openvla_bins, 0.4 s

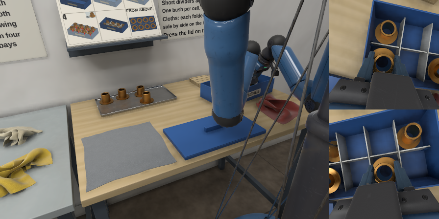R 437 -155 1124, -21 58 79, 86 -28 43, 44. L 293 -109 1051, -21 57 79, 86 -28 43, 42. Base. Camera 500, -5 -88 -47

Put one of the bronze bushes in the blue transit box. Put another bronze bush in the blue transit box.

129 151 140 128 128 128 91 129 151 140 128 128 128 88 128 128 128
